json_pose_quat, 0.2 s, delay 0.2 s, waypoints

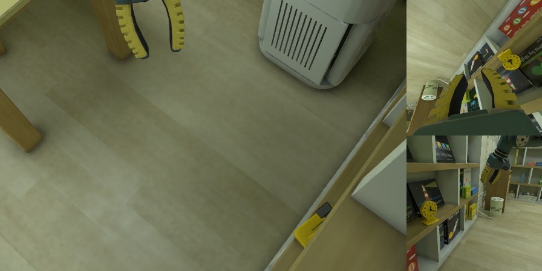R 318 -1 309, 39 -23 -89, 63 77 8, 33. Base. Camera 609 -250 867, -25 30 -92, 78 63 0
{"arm": {"position": [0.318, -0.001, 0.309], "rotation": [0.228, 0.338, 0.912, -0.040], "gripper": 0.033}, "base": [0.000, 0.000, 0.000]}

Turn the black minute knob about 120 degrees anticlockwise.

{"arm": {"position": [0.376, 0.065, 0.329], "rotation": [0.240, 0.408, 0.877, 0.089], "gripper": 0.032}}
